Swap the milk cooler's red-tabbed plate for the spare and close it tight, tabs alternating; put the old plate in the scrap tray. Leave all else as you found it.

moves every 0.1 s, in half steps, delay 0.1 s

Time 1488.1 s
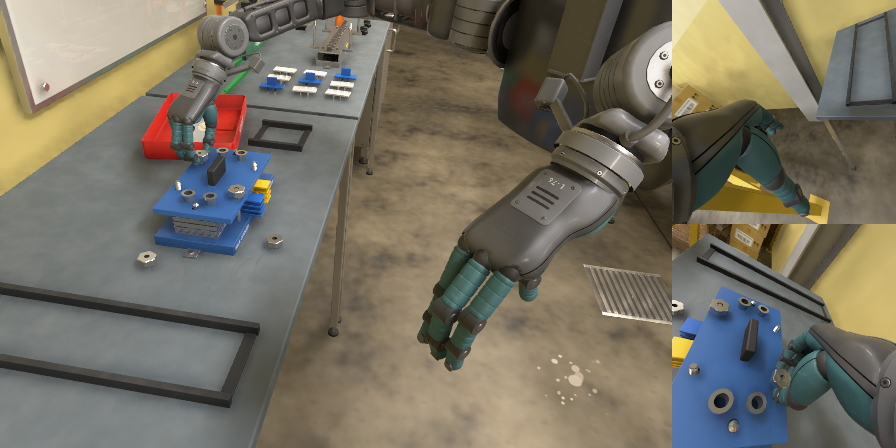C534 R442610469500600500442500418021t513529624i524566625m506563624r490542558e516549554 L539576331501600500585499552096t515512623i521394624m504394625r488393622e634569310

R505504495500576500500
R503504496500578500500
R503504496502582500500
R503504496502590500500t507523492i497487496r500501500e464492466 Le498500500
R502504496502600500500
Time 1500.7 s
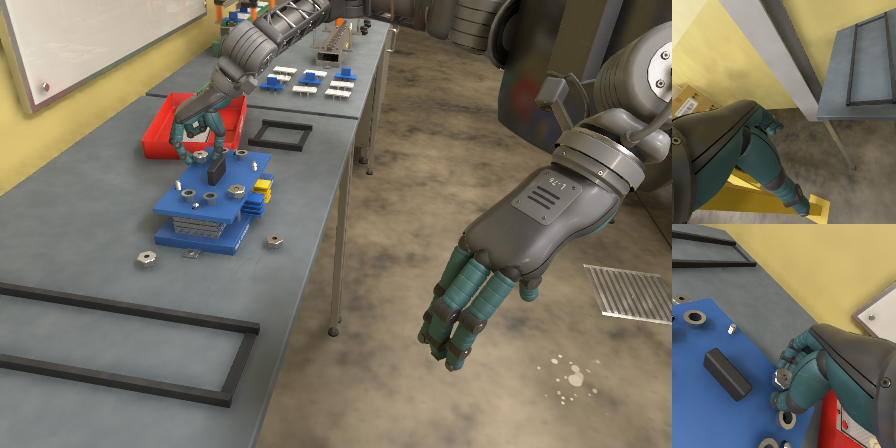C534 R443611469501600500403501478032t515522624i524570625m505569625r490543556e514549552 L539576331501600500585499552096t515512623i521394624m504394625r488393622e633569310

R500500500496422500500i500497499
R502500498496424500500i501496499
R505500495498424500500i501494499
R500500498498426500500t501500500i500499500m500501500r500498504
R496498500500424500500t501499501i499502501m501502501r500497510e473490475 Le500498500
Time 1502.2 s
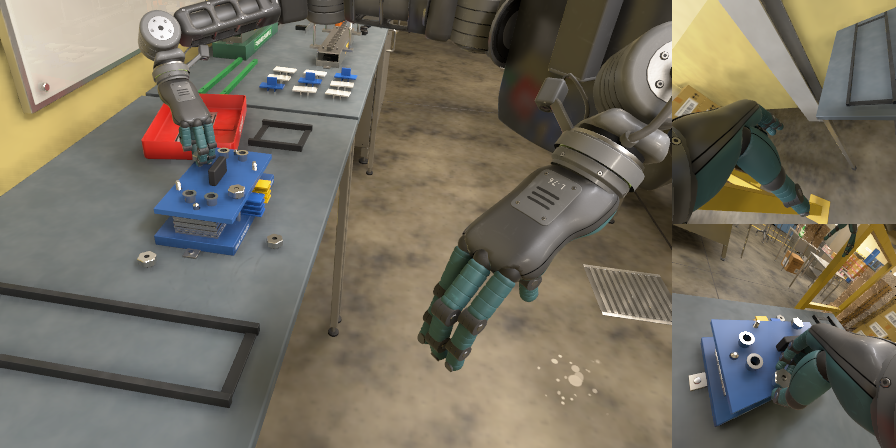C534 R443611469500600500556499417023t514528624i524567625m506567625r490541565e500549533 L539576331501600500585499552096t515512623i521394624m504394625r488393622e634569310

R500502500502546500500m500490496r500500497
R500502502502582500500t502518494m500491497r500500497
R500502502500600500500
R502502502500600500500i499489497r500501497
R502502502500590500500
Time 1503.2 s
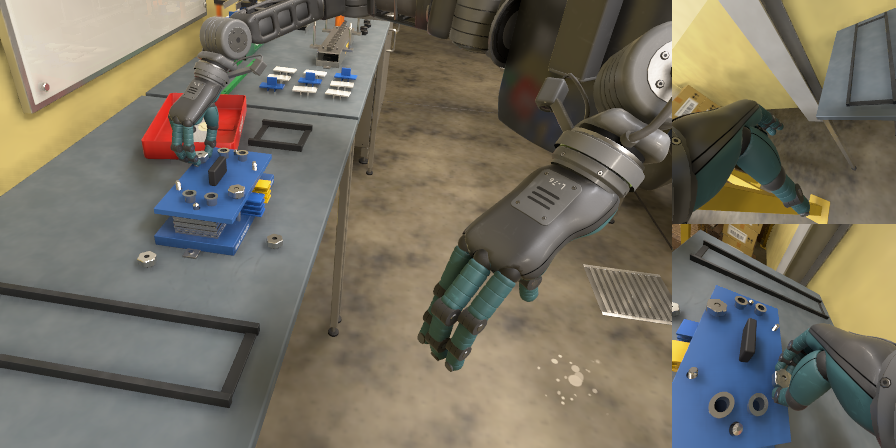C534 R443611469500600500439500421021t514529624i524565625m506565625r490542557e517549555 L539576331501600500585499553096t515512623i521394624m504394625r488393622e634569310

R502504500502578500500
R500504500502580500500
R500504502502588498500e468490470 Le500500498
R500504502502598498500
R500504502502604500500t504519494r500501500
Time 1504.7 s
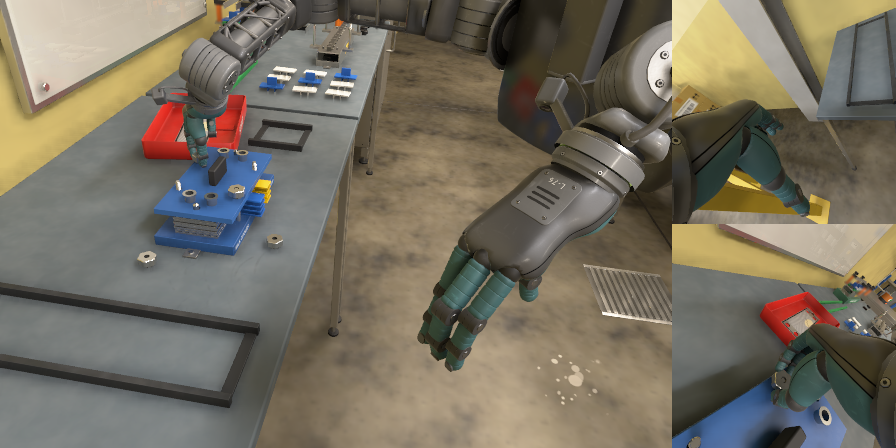C534 R443611469499600500455500589026t515525624i524566625m506565625r490543556e496546526 L539576331501600500585500552096t515512623i521394624m504394625r488393622e634569309

R502504500500396498500m500502500
R502502500498396498500
R504502500498396500500
R504502502498394500500t499499500
R502502502498396500500t499498500
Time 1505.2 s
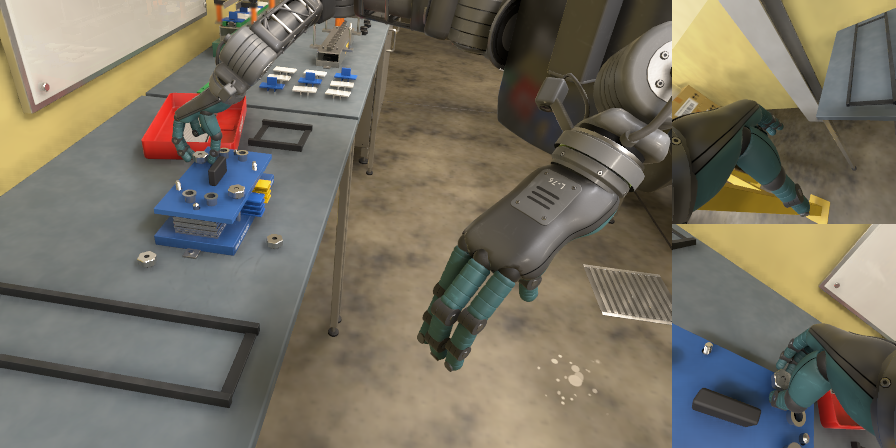C534 R443611469500600500402500518031t516523624i525570625m506569625r490543556e508548546 L539576331501600500585499552096t515512623i521394624m504394625r488393622e634569309

R500502500498406500500t498498500
R498500500496414500500
R498500500496420500500
R502500498496424500500i500496499
R505500495498424500500t500501500i501494499
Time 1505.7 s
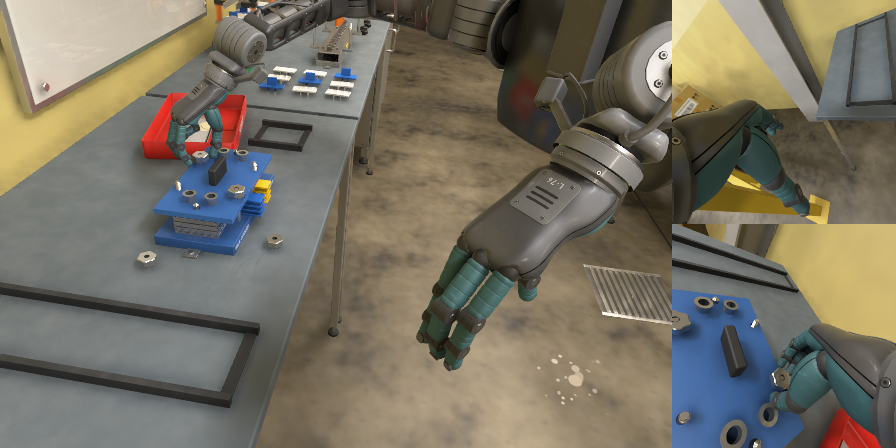C534 R442611470500600501420500440034t515522624i524574626m506569625r490543556e517550555 L538576331500600500585499552096t515512623i521394624m504394625r488393622e634569309

R507500491498422500500t501501500i501492499e484494486
R511500491498422498500t501506499i502495499m500499500r500497509e475490477 Le496506502
R517502488498418496500t501513498i502491499m500496499r500497507e468490468
R521502487498408496500t501519496i503488498m500493498r500499503e458494455
R527502487497396494500t501513497i505489498r500500497e448496440
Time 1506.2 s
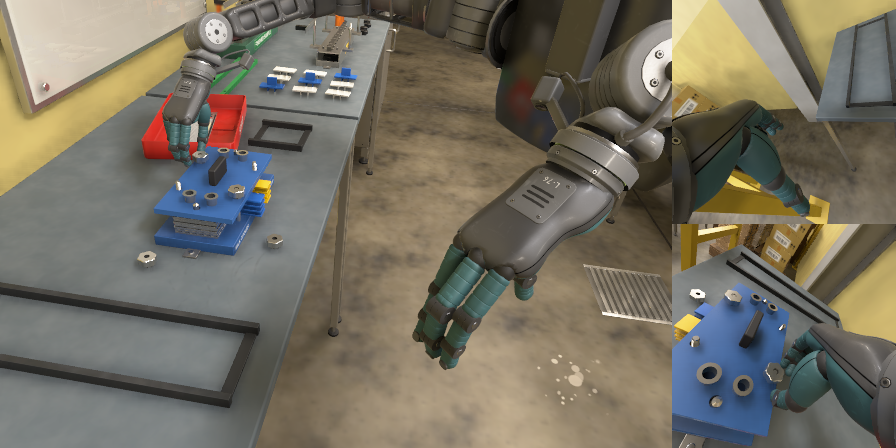C534 R439611471498600501475501403030t516527623i518576626m506568624r490541562e513549550 L538576332500600500585500552096t515512623i521394624m504394625r488393622e633569310

R533502488499390492500t501508498i506488498m500494499e443496424
R516500496500396496500t505510497i501491498m500495499r500501497e444500418
R510500499500430496500t508513496i499493499r500501497e465502442
R508502501500470498500t508517495i499492499m500493498
Rr500501498
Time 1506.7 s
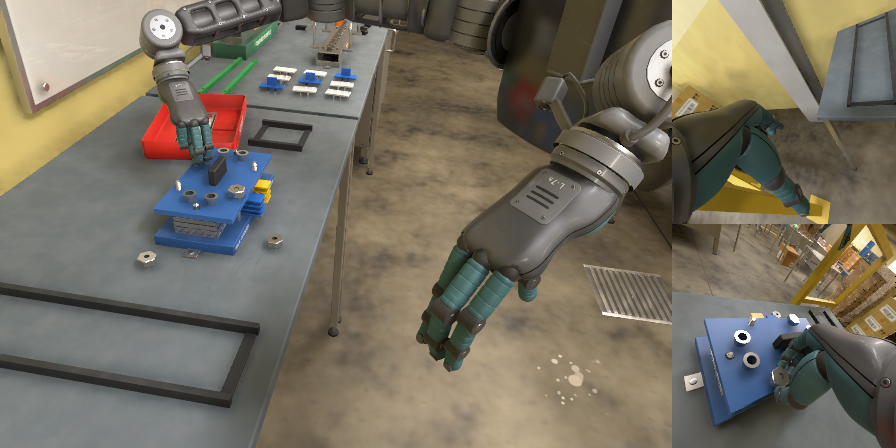C534 R442611469499600500555500416020t513531623i523569625m506563624r490542558e500548534 L538576331500600500585500553096t515512623i521394624m504394625r488393622e634569310

hold
R508502503500504496500t507520493i499490497m500492497
R511504505500538498500t507522492i499489497m500491497
R511506505502576498500t508523491
R511506505502598498500i498489497
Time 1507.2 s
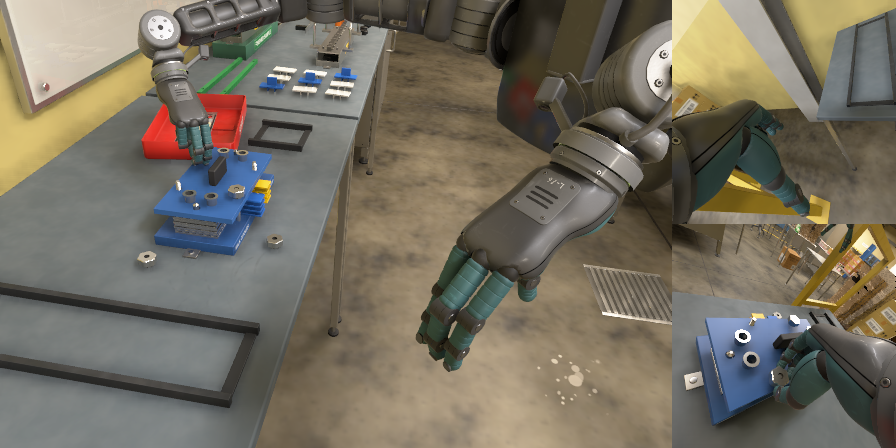C534 R442611469499600500548500412019t514532623i523569625m506562624r490543556e501548536 L538576331500600500585500553096t515512623i521394624m504394625r488393622e633569310

R510506503500602496500m500491496
R512504499498594498500
R512504497498584498500
R511504495498578498500
R509506493500574498500
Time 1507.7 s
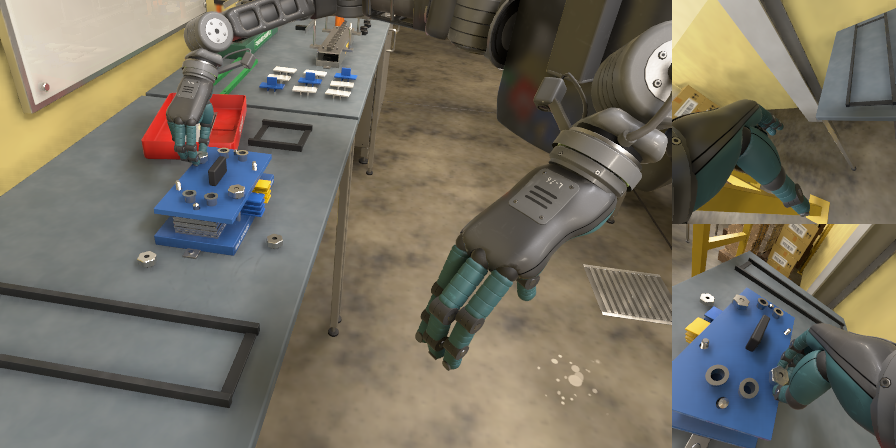C534 R442611470499600501466500406019t515532623i523570625m506562624r490543556e514549552 L538576332500600500585499552096t515512623i521394624m504394625r488393622e633569310

R509506491500574498500
R509506491500574498500t507521492m500492497
R507506491500574498500
R505506489500576498500
R505506489500586500500e470488471 Le500502500
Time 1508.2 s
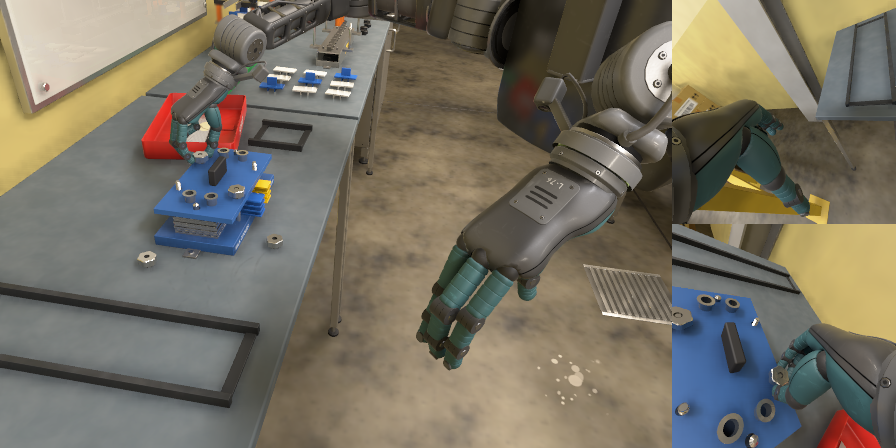C534 R442611471500600501414500448019t516532623i522569625m506561624r490543556e518550555 L539576332501600500585499552096t515512623i521394624m504394625r488393622e633569310

R503506490500596500500e457482457
R501504490502602500500t506523492m500494498e444480440
R499504492502604500500
R497504492502604500500
R495504495502604500500
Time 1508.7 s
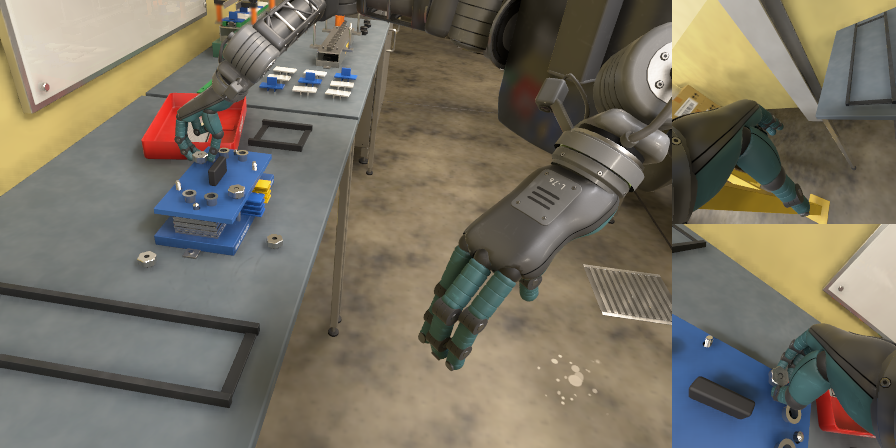C534 R443611470500600500405500531019t516530624i522568625m505560623r490543556e507546544 L539576332501600500585499553096t515512623i521394624m504394625r488393622e633570310

R493504495502606502500t507524491i499491498m501496498e449490409
R492502497502604502500t506522492i499492498
R492502499502576502500t503510497i500497499m500498499
R490502501502536500500t501500500i500501500m499500500
R490502501500480500500t501498500i500503500m499502500
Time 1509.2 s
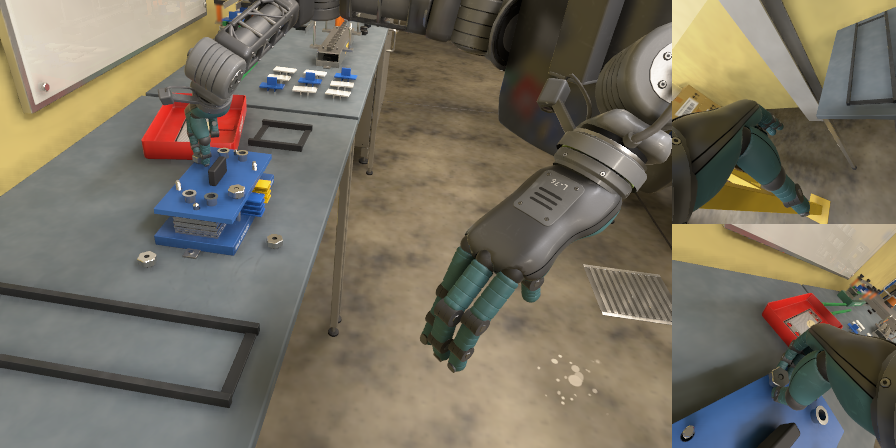C534 R444611469500600500461500592020t515529624i522567624m506561623r490543556e496545525 L539576331501600500585499553096t515512623i521394624m504394625r488393622e633570310

R492504501500426500500t502496500i500505500m500504500
R496504500500396500500i500503500m500503500e540496580
R502504502498388500500t502499500i500499500
R504504502498388500500i500497500m500501500
R504504502498388500500
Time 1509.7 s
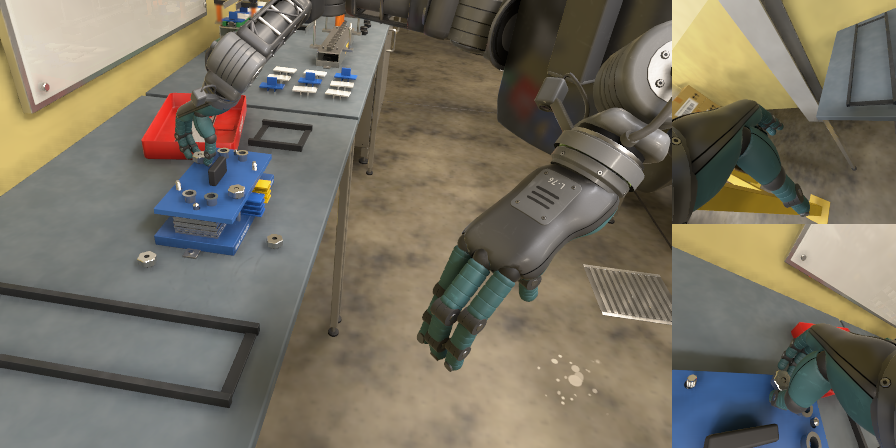C534 R442611469500600500415500553029t517524624i522571624m505565624r490543556e503545538 L539576331500600500585499553096t515512623i521394624m504394625r487393622e633570310

R502502500498392500500t498499500
R502502500498400500500
R500502500498408502500
R500502500498416502500t498499500
R500502500498424500500t498499500
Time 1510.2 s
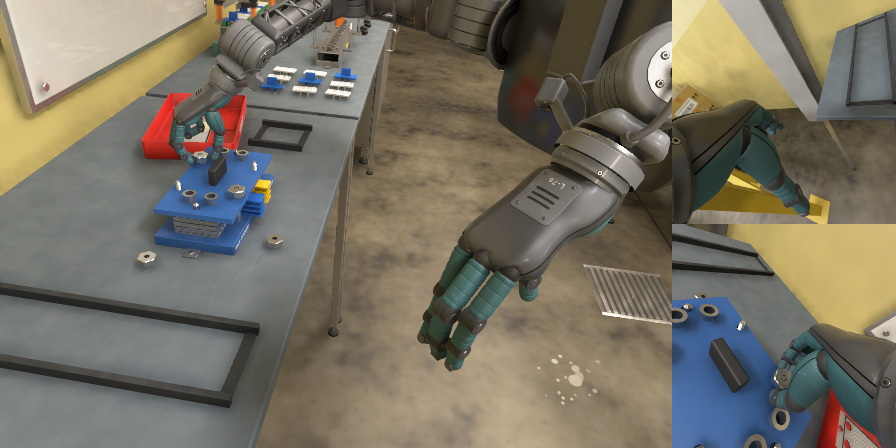C534 R443611469500600501407501463028t517525623i522570625m505566624r490543556e516549554 L539576331501600500585499552096t515512623i521394624m504394625r488393622e633570310

R502502500496426500500i500496500m500499500
R506502497496426498500
R507502493498426498500i501493499e484492486
R511502491498426498500i503491498e475490477
R515502488498418498500t501500500i504489498e468492468
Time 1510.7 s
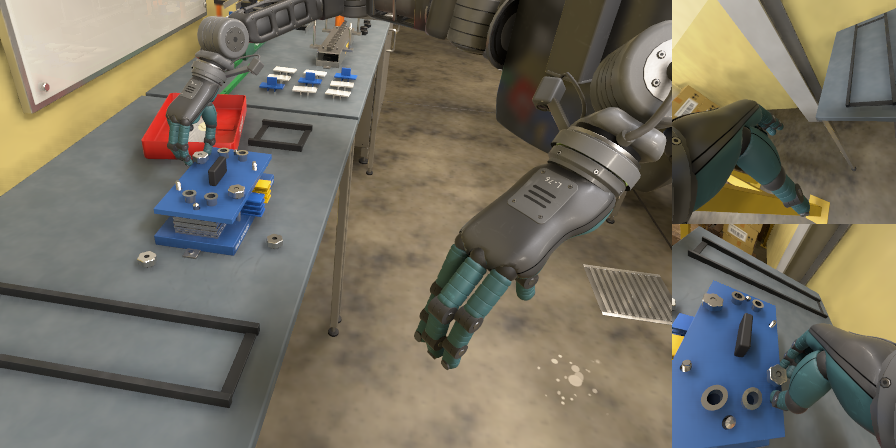C534 R441611471499600501450500413031t515524623i519575626m505565624r490543556e516549554 L538576332500600500585500552096t515512623i521394624m504394625r488393622e633570310

R521500487498412496500i505488498e459494457 Le500500498
R527500487499402494500i506487497e449494442
R533502488499390494500i507487497e441496424
R514504500500386498500t499503501i503500500m501499502r500497510e439498411
R496500502500386498500t499503501i500506502m501503502e442504398
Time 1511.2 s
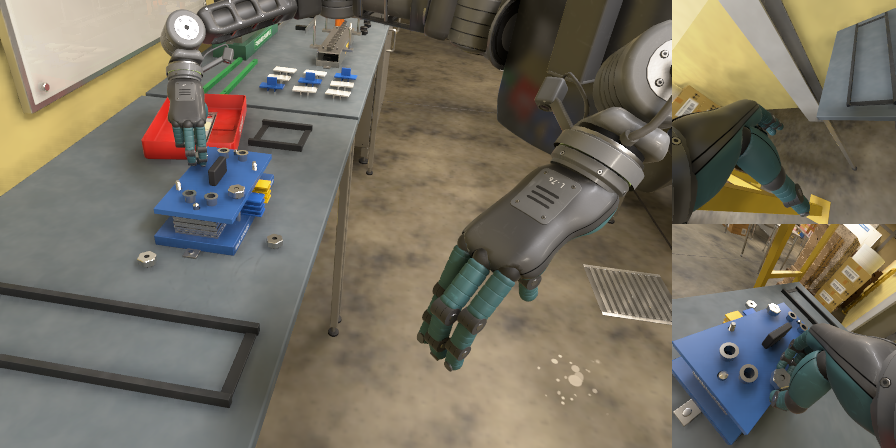C534 R443611469499600501528501404027t516523623i524565624m505566624r490543556e505548541 L539576331501600500585499553096t515512623i521394624m504394625r487393622e634569310

R494498501498410498500t498502501m501502501
R502500500500454498500t499504500
Rt500505500i500501500
Rt500501500i500499500m500499500
Rt501509497i499494498m500494498r500501499
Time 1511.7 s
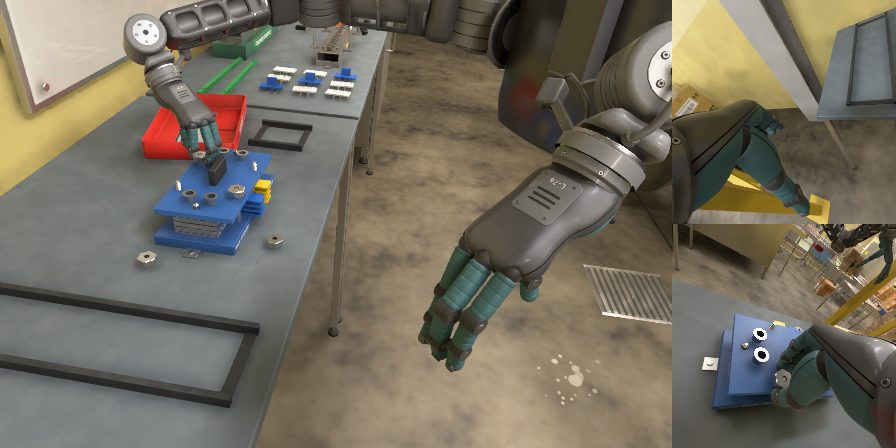C534 R443611469500600500578500438027t515527625i524571626m506568626r490540566e496548525 L539576331501600500585499552096t515512623i521394624m504394625r488393622e634569310

Rt502518494i499489497m500489496r500500497
Rt502525491i499487496m500486494
R500500496i499490498r500500497
Rt501520494i499493499m499489496r500500497
Rt500516495i499495499m499491497
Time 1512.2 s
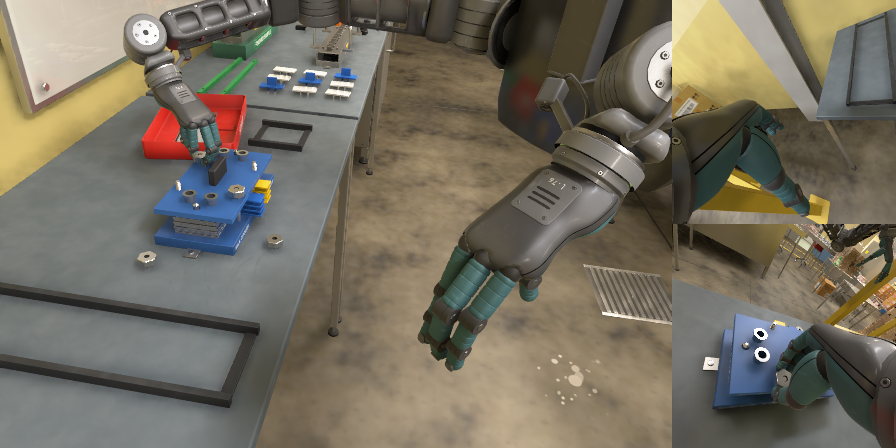C534 R443611469500600500578500438022t516530624i524566624m507567625r490540563e496548525 L539576331501600500585499552096t515512623i521394624m504394625r488393622e634569310

Rt500518494i499494498m499490496r500501497
Rt501521493i499492498m500489496r500501497
R502500496500506500500t501525491i499490497m500487495
R502500496500544500500t501526490r500501497e519496540
R500500498500588500500t501527490i498489497m499486495
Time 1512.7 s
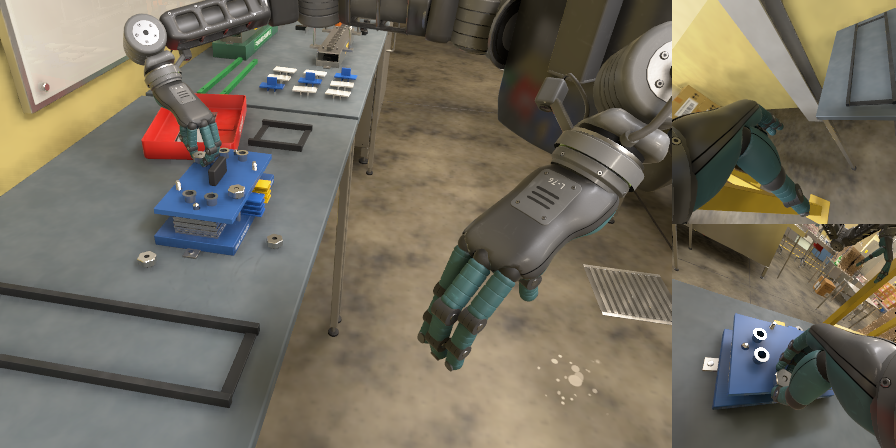C534 R443611469500600501577500437022t516529624i524566625m507567625r490541558e496548526 L539576331501600500585499552096t515512623i521394624m504394625r488393622e634569310

R502502498498610500500r500501498
R500502498498610500500t501524491i498491497m499487495r500501499
R500502496500600500500t502527490i498490497m499486495
R498502496500592500500
R498502498500586500500t503527490
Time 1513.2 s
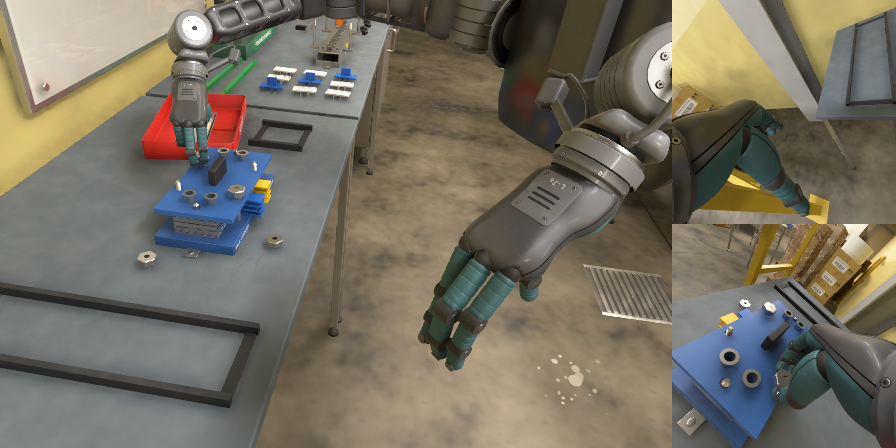C534 R443611469500600501500501400022t514529624i524565624m506567625r490543556e509548547 L539576332501600500585499552096t515512623i521394624m504394625r488393622e634569310

R498502498500578500500
R498504498500574500500
R498504500500572500500
R498504500500572502500
R498504500502572500500
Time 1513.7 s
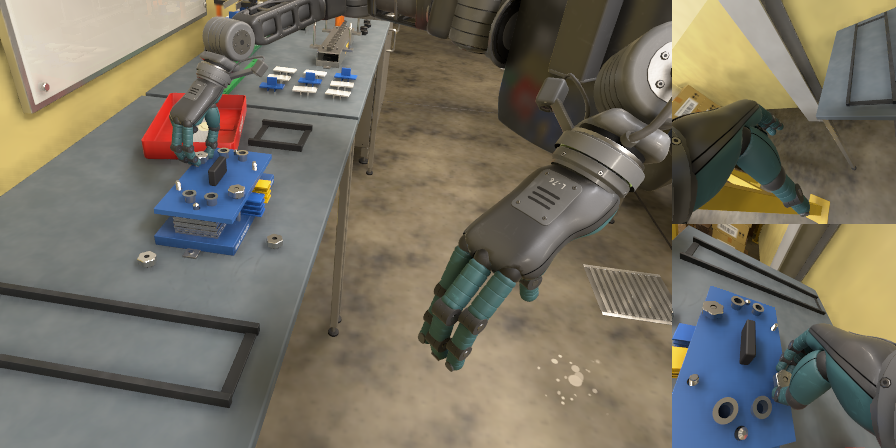C534 R443611469501600500434500425021t515529624i523565624m506566625r490543556e517549555 L539576331501600500585499553096t515512623i521394624m504394625r488393622e634569310

R498504500502574500500
R498504502504582500500e477490479 Le498500500
R498504502504588500500
R498504504504596500500
R498504504504606500500t503524491i499492498m500487495e444482432
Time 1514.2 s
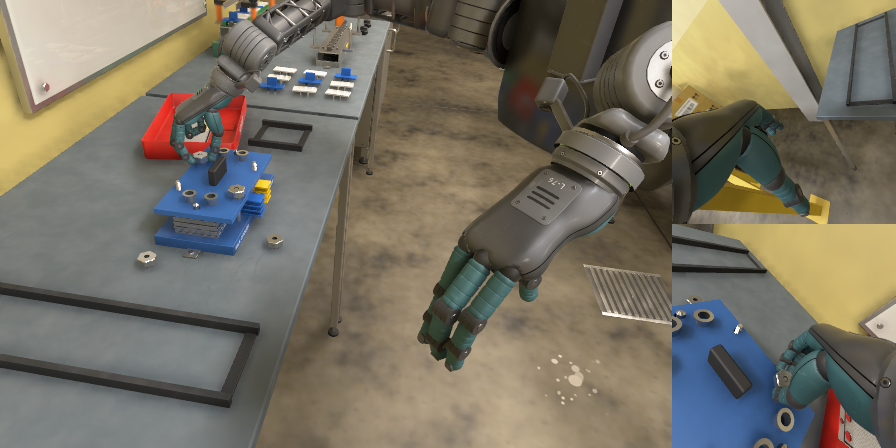C534 R443611468501600499401501486021t514530624i523565624m506567625r490543556e513548551 L539576331501600500585499553096t515512623i521394624m504394625r488393622e634569310

R498504504504612500500t503527490i499490497m500486494
R499504506504614500500m500485494
R501504506504614500500e446490406
R503504508504612500500i498492498m498482493
R507504511504582498500i499495499m497480492
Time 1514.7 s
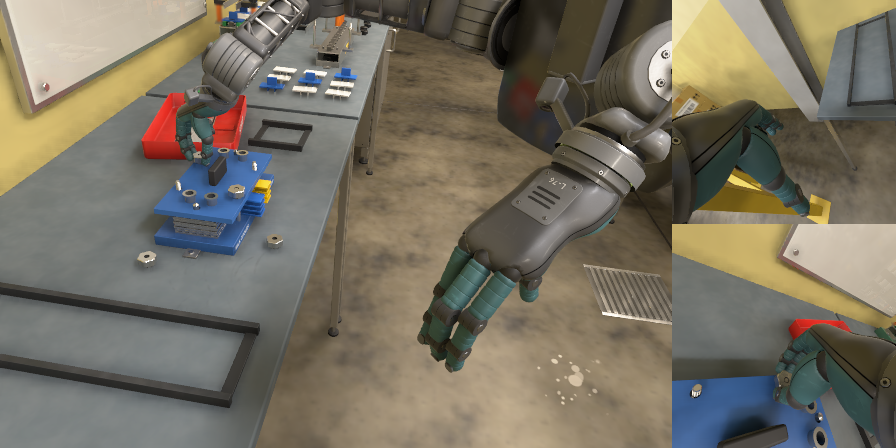C534 R442611467499600498434501575021t513530624i524562624m509570626r490543556e499544531 L539576331500600500585500553096t515512623i521394624m504394625r488393622e634569310

R514506512504538496500i499494498m496482493
hold
R522504512503504494500t497514493i500498499
hold
Rt495512495i499495499m496481493
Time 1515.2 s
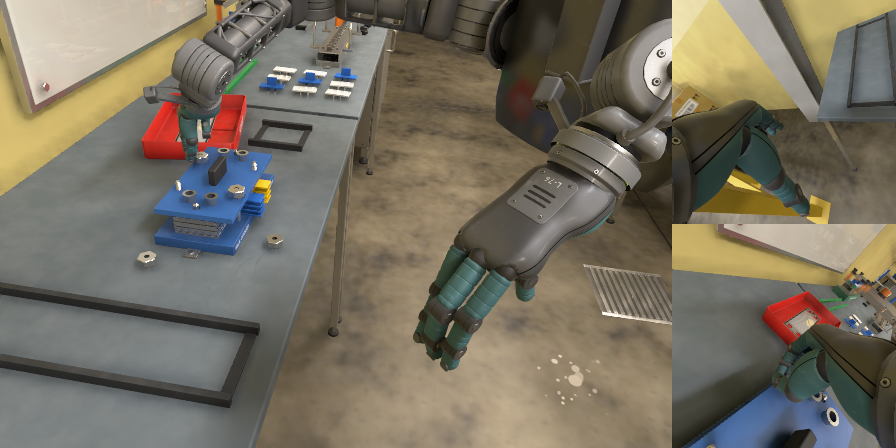C534 R440611468497600499464500593002t523546619i523557622m510569627r490543556e495545522 L538576331500600500585500553096t515512623i521394624m504394625r488393622e634569310

R523506509
Rt495513495i499494499
Rt496514494i500493498m496480492
hold
Rt496514493i499492497m496479491
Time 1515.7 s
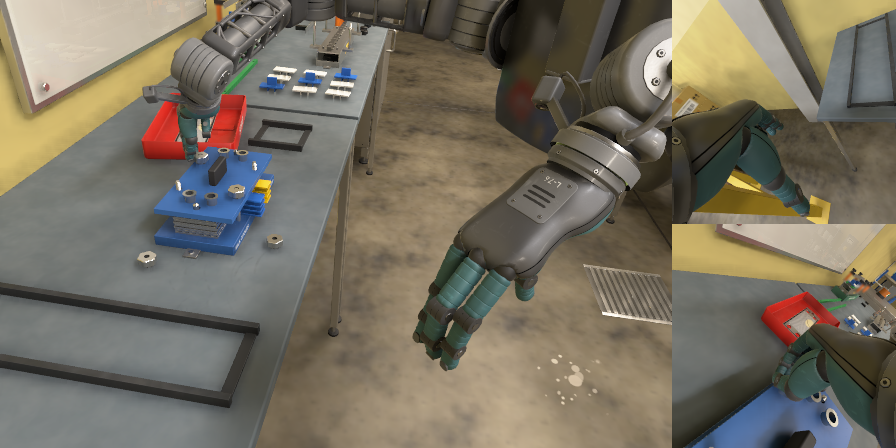C534 R440611468497600499464500593001t523546620i522557623m509567627r490543556e495545522 L538576331500600500585500552096t515512623i521394624m504394625r488393622e634569310

Rt495512495i499493498m496480492r500501499
Rt494504498i499497499m496485494r500501498
Rt493496501i500502501m497489496r500501498
Rt492492503i500503502m497491497r500500499
Rt493500500i500499500m497487495r500499503
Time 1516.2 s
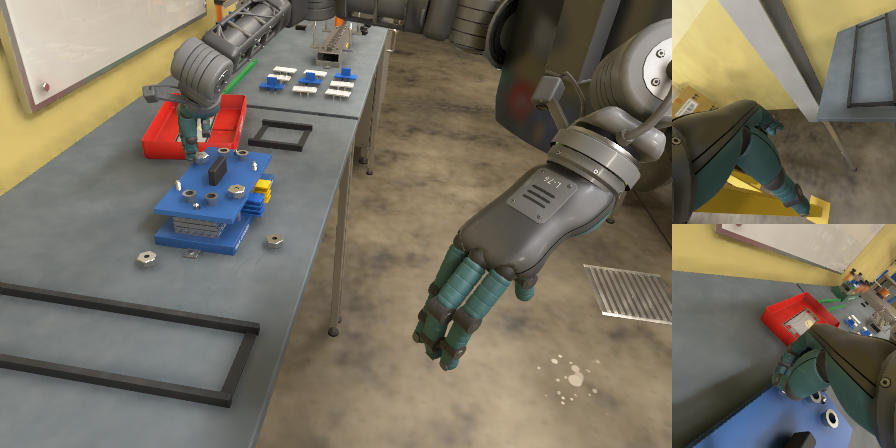C534 R440610468497600499465500594001t523546620i523558624m509566628r490544554e495545522 L538576331500600500585500553096t515512623i521394624m504394625r488393622e634569310

R525508505t494510496i499493498m496482493
Rt494517492i498489496m497482492
Rt495515493m498484492
R518508498500498496500t492501499i500499498m500493495r500499503
R516500496500496496500t490485504i501505500m501501498r500498506
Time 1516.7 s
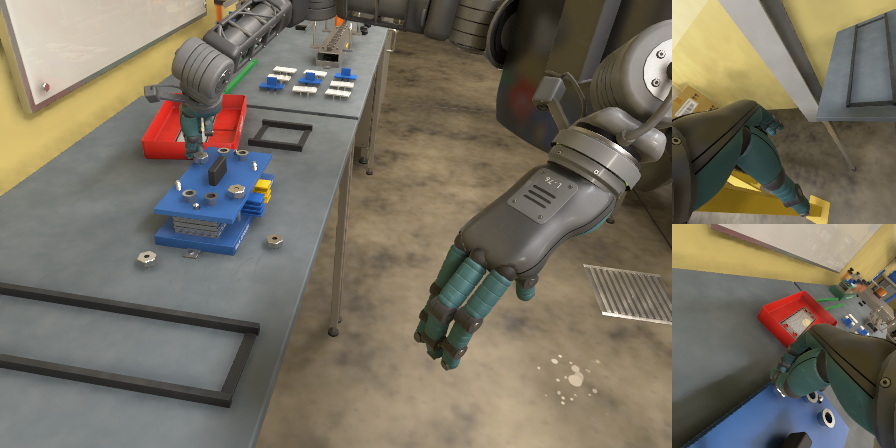C534 R441610469498600500466499594000t528550619i522557624m506561626r490543557e495545523 L538576331500600500585500552096t515512623i521394624m504394625r488393622e634569310

R513476492500492496500t488470506i501515501m500513500r501498507
R510452481500484498500t487466507m500514501r500499506
R504446453500470498500t485466504i500510501m500512500e499472490
R491454429500454498500t492488500m500504500r500500502
R481470410500442500500t497500500m500499500
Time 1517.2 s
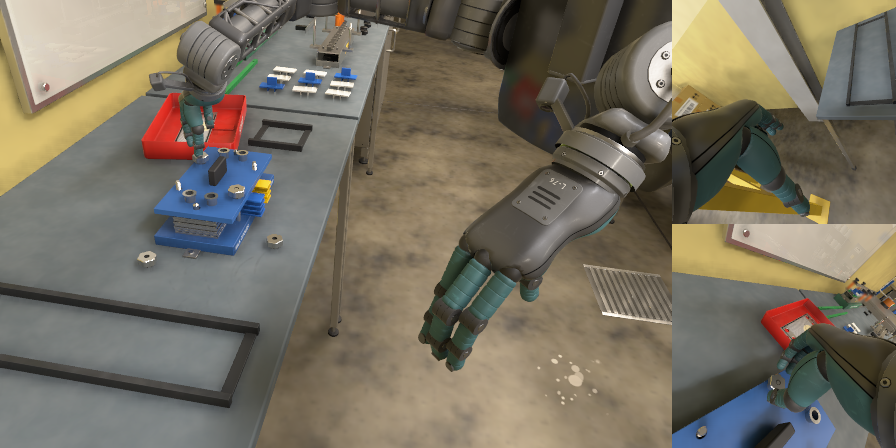C534 R443603465500600500455500589039t517519625i524572625m506574625r490540565e495542522 L539576331501600500585499553096t515512623i521394624m504394625r488393622e634569310

R480490404500434500500t500506500
R484502403498430500500e492492469
R484502403498426500500e495490472
R482500401498424500500
R482502401498424500500
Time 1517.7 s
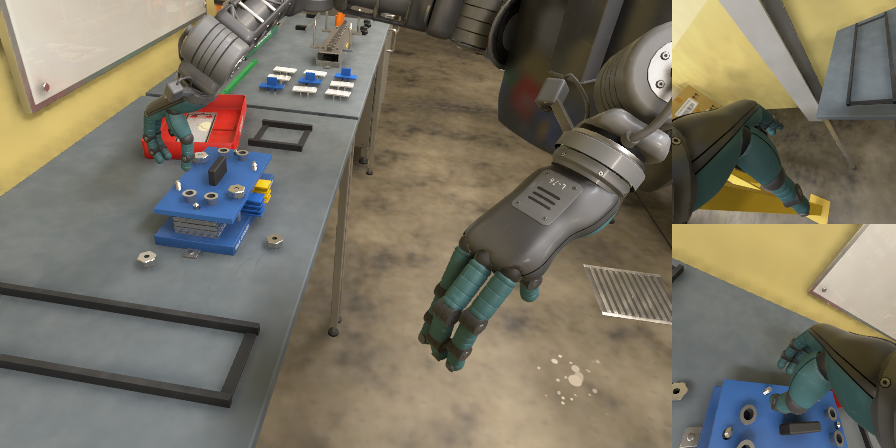C534 R438600440500600500412500548038t515520624i523573625m506573625r490540566e493538513 L539576331501600500585499553096t515512623i521394624m504394625r488393622e634569310

R482510403498424500500
R485526409498426500500e492512469
R487548421498432500500e492522471
R489566439498440500500e496530480
R494574464496452500500e497532492
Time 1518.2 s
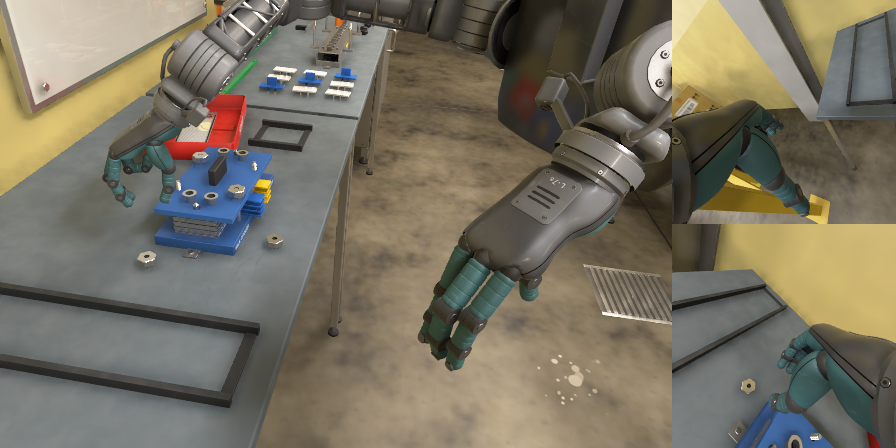C534 R434605415500600501402500483038t515520624i523573625m506573625r490540566e491541504 L539576331501600500585499553096t515512623i521394624m504394625r488393622e634569310

R496566484496466500500
R498550496498478500500
R498532500500488500500
R500514500
hold
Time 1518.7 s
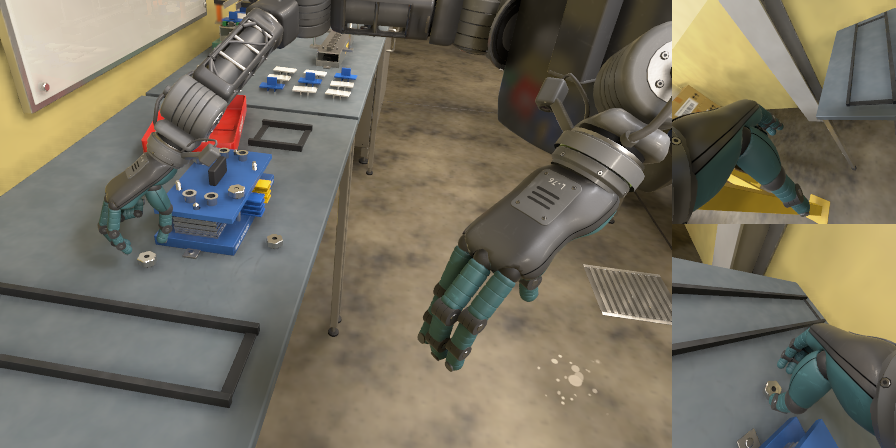C534 R433619410500600500411500455038t515520624i523573625m506573625r490540566e490548503 L539576331501600500585499552096t515512623i521394624m504394625r488393622e634569310

hold
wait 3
R498498502
hold
hold
hold
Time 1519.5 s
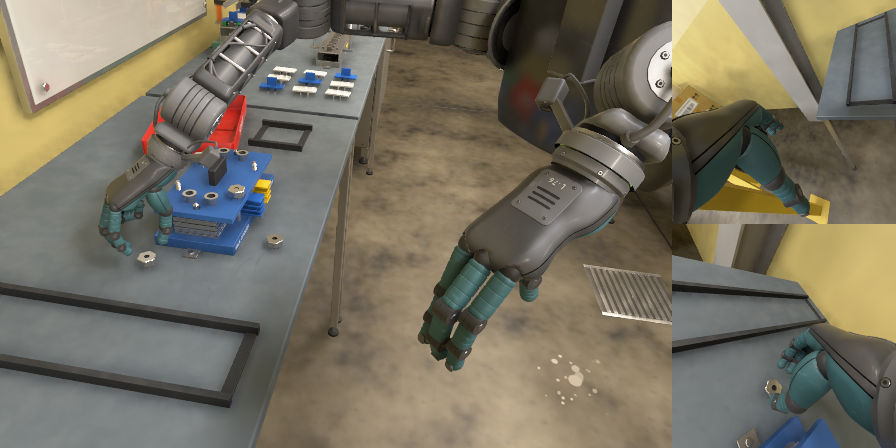C534 R433620410500600500411500455038t515520624i523573625m506573625r490540566e490548503 L539576331501600500585499553096t515512623i521394624m504394625r488393622e634569310

R500522502500512500500
R499544506500524500500
R499548506500524500500
R498536504500518500500
R498518502500510500500
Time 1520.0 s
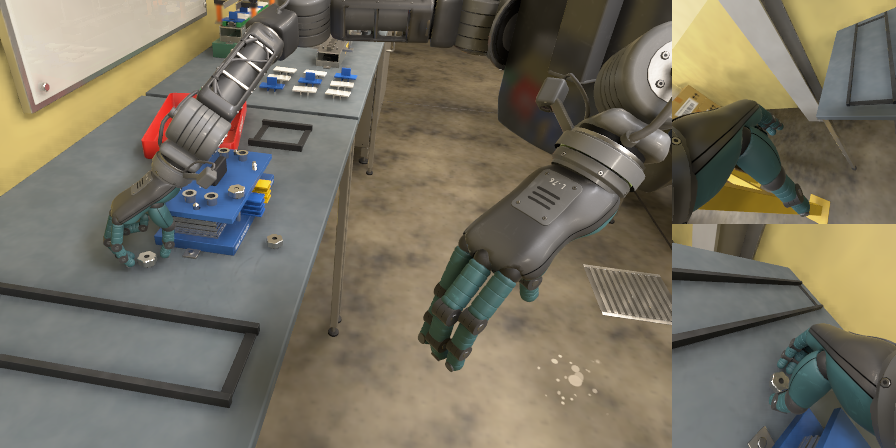C534 R433627411500600500405500468038t515520624i523573625m506573625r490540566e490551501 L539576331501600500585499553096t515512623i521394624m504394625r488393622e634569310

hold
Rm500501500
Ri500502500
hold
R500500502i501502500m500502500
R500496502t500505500i500497500m500496500
R500494502
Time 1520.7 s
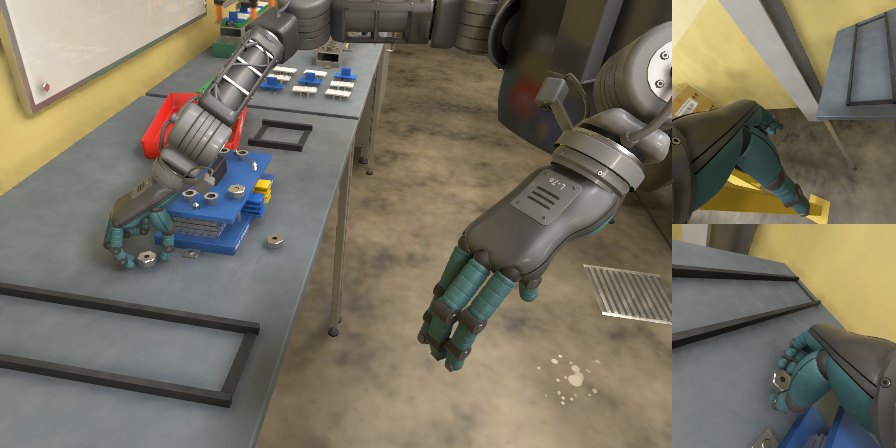C534 R432628412500600500404500471038t515520624i524573625m506573625r490540566e490552500 L539576331501600500585499552096t515512623i521394624m504394625r488393622e634569310

Ri500496500
Rt500504500i500496500m500496500
Rt500504500i500496500m500496500
Rt500504500i500496500m500496500
Rt500499500i500501500m500496500
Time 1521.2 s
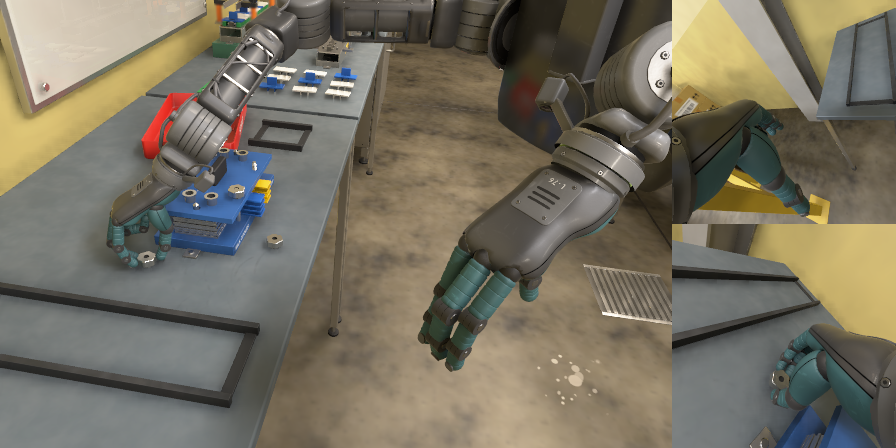C534 R432628412500600500404500471025t515526624i524568625m506566625r490540566e490552500 L539576331501600500585499553096t515512623i521394624m504394625r488393622e634569310

Rm500496500
Rt500504499i500498500m500499500
Rt501511498i499495499m500499499r500500498
Rt501512498m500499499r500500497
Rt501509498
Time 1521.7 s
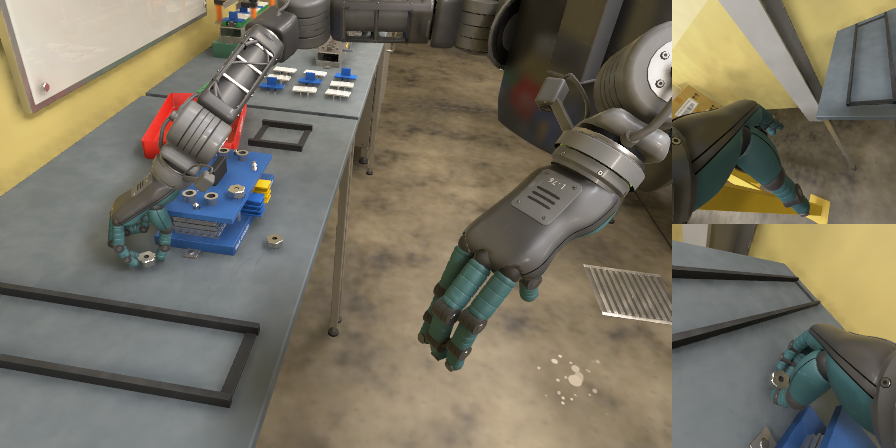C534 R432628412500600500404500471023t515527624i524567625m506565625r490540565e490552500 L539576331501600500585499553096t515512623i521394624m504394625r488393622e634569310

Rt500509498i500495499m500496499r500500497
Rt500510497i499493498m500495498r500500497
hold
Rt501511497m500494498r500500497
R500496500500498500500t501512497
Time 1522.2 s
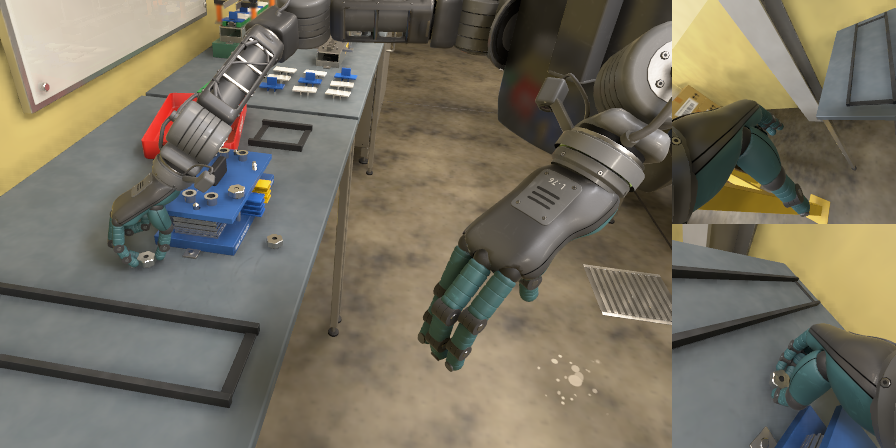C534 R432628412500600500404500471023t515528624i524567625m506565625r490541561e490552500 L539576331501600500585499553096t515512623i521394624m504394625r488393622e634569310

R500470498500486500500r500501497
R500442498500470500500r500501497e503470526 Le500498500
R498430502498450500500e505468538
R499430506498434500500t502514497i499493499m499494498r500501498e507476543 Le496508502
R499436510498428500500t502516496i499492498m499493497
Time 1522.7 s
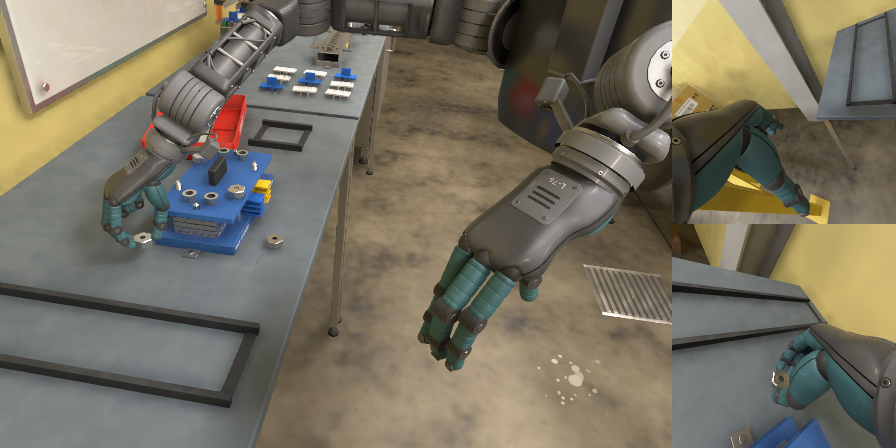C534 R432616412500600500416500446022t515528624i523567625m507564625r490542557e491547505 L539576331501600500585499553096t515512623i521394624m504394625r487393622e634569310

R499442512498428500500r500502499
R500450518500428500500i499491498
R503458524500426500500
R502464532500424500500
R503470542500420500500
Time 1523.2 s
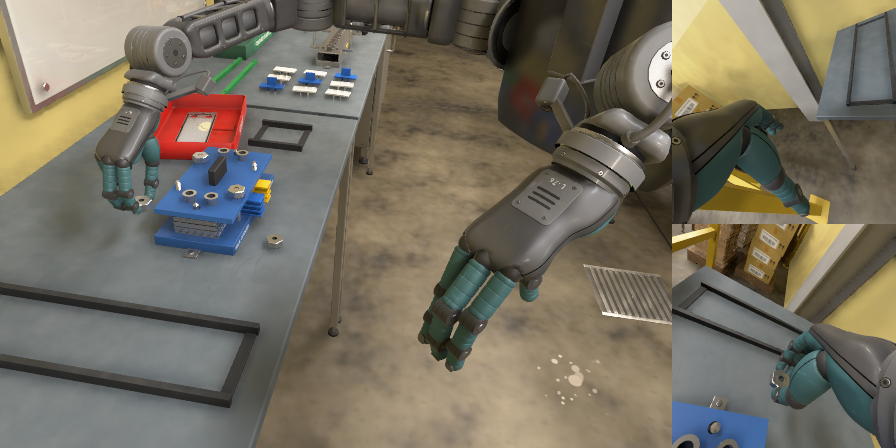C534 R433603417500600500468500405022t515529624i524567626m506564625r490544555e492548512 L539576331501600500585499553096t515512623i521394624m504394625r488393622e633570310

R504478550498416500500e496510484
R507488558498416500500e493506475
R506496564500416500500e494508464
R506502568500418500500e495506462
R508508566500426502500e495502462
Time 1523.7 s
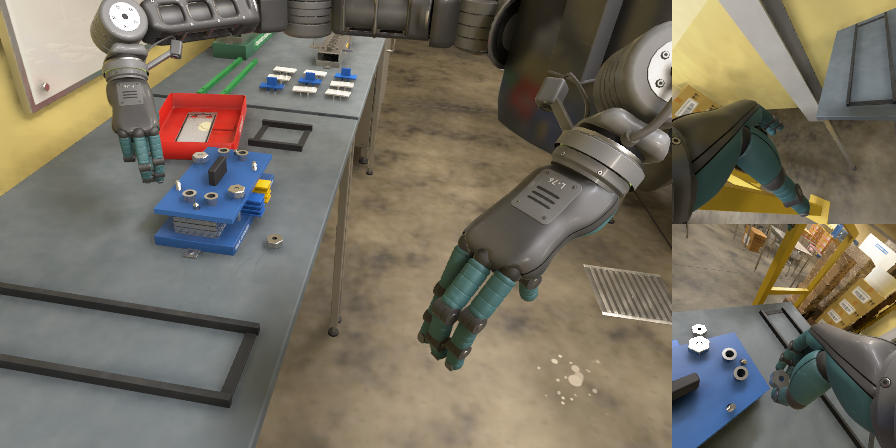C534 R434599432500600499541499409022t515529624i524567626m506564625r490544555e491551508 L539576331501600500585499553096t515512623i521394624m504394625r488393622e633570310

R506514548502446502500e496502468 Le500498500
R503522526504468500500
R501518510504484500500
hold
hold
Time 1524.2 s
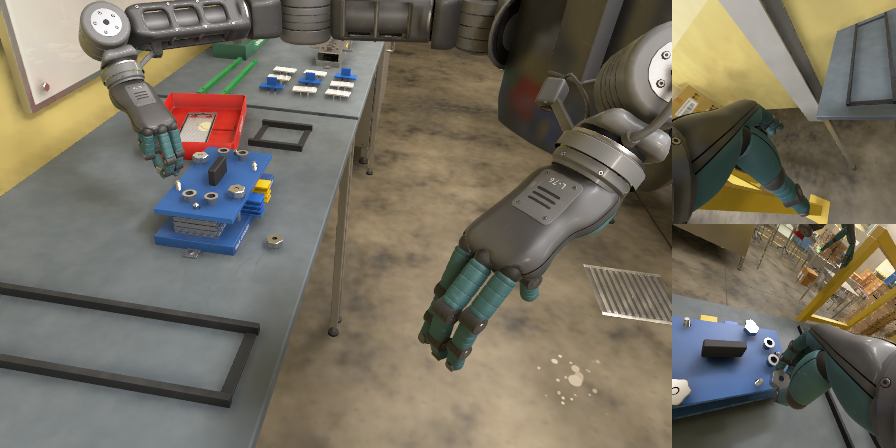C534 R435602440500600499570499429022t515529624i524567626m506564625r490544555e490552501 L539576331501600500585499553096t515512623i521394624m504394625r488393622e633570310

hold
hold
R500500502
R505500505
R509502511
R514508512
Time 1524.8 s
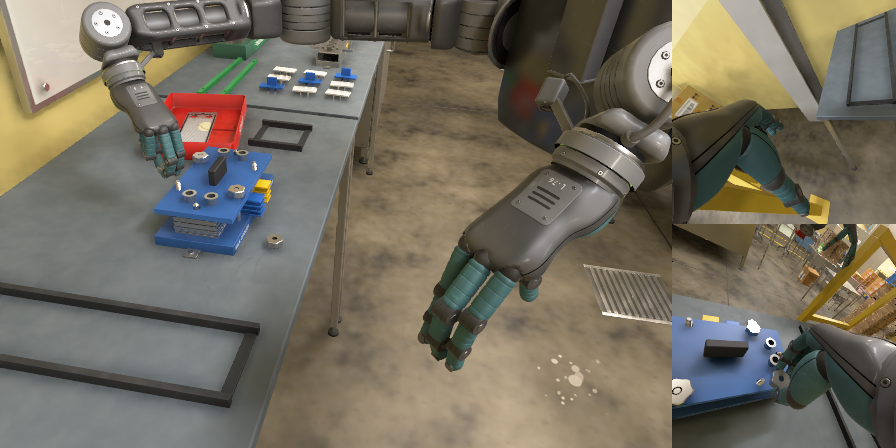C534 R436602441500600500570500429022t515529624i524567626m506564625r490544555e490552502 L539576331501600500585499552096t515512623i521394624m504394625r488393622e633570310

R513512510
R509514507
R504512503
R502510502
R500508500
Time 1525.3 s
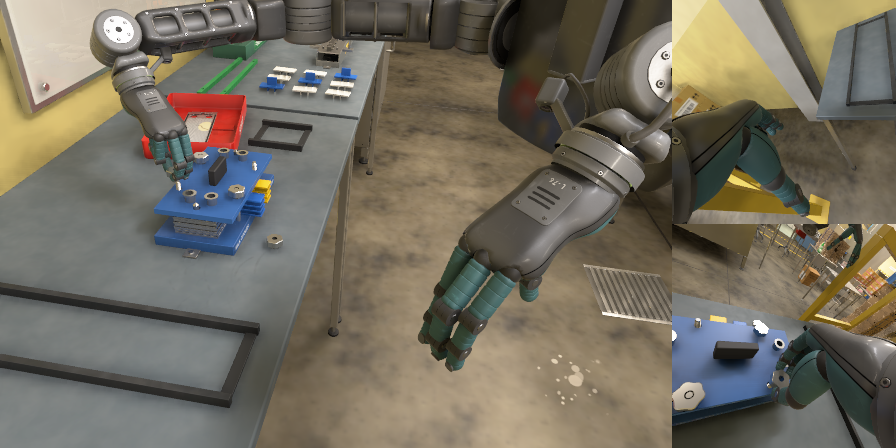C534 R438605443500600500570500429022t515529624i524567626m506564625r490544555e491554507 L539576331501600500585499553096t515512623i521394624m504394625r488393622e633570310

R500508500
R500506498
hold
hold
hold
